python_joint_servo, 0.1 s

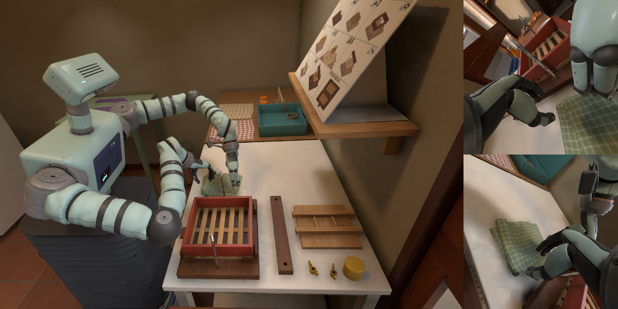R joints 82 27 -63 119 78 -117 114, 441 62 853, 1 0 -100, 92 40 1, 35, tips 12 16 105, 18 63 105, 4 64 106. L joints 92 54 -75 95 115 -57 -3, 557 51 853, 1 0 -100, -27 96 0, 35, tips 12 -16 104, 18 -63 105, 3 -63 105. Torso joints 149. Base. Camera 633 -679 1455, -8 83 -55, 100 4 -8
right.servo_j([1.440, 0.470, -1.104, 2.080, 1.364, -2.043, 1.987])
right.gripper.move(0.035)
right.move_thumb(0.012, 0.016, 0.105)
right.move_index(0.018, 0.063, 0.105)
right.move_middle(0.004, 0.064, 0.106)
left.servo_j([1.604, 0.942, -1.302, 1.659, 2.000, -0.987, -0.057])
left.gripper.move(0.035)
left.move_thumb(0.012, -0.016, 0.104)
left.move_index(0.018, -0.063, 0.105)
left.move_middle(0.003, -0.063, 0.105)
torso.move(0.149)
base.move(0.000, 0.000, 0.000)

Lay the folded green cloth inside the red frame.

right.servo_j([1.425, 0.471, -1.106, 2.080, 1.343, -2.023, 1.960])
right.move_thumb(0.013, 0.016, 0.105)
right.move_index(0.018, 0.063, 0.106)
left.servo_j([1.591, 0.932, -1.295, 1.643, 2.014, -0.994, -0.094])
left.move_thumb(0.013, -0.016, 0.104)
